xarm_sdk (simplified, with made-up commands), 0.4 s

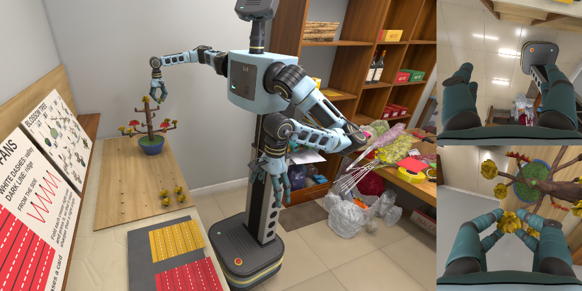R 333 -583 333, 0 1 -100, 99 12 0, 17, tips 19 -16 130, 19 18 130, -19 17 130, -19 -15 130. L 259 397 286, 0 0 -100, 0 -100 0, 112, tips 19 66 131, 19 -66 131, -19 -66 131, -19 66 131. Base. Camera 692 820 751, -44 -77 -47, -87 49 2
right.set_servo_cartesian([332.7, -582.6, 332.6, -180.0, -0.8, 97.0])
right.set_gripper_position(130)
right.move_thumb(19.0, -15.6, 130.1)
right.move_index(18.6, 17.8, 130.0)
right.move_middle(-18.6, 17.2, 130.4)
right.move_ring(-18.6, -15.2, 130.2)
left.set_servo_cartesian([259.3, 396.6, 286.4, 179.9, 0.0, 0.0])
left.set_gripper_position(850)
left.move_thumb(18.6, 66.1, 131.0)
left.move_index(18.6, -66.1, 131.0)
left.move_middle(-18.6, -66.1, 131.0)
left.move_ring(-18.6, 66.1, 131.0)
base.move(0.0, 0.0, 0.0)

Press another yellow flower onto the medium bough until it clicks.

right.set_servo_cartesian([366.1, -613.8, 285.9, -180.1, 0.0, 96.9])
right.set_gripper_position(16)
right.move_thumb(18.1, -5.9, 126.4)
right.move_index(19.6, 2.8, 124.0)
right.move_middle(-17.6, 0.2, 123.4)
right.move_ring(-17.6, -1.2, 124.2)
left.set_servo_cartesian([260.2, 396.2, 286.4, 179.9, 0.1, 0.0])
base.move(0.1, 0.1, 0.0)
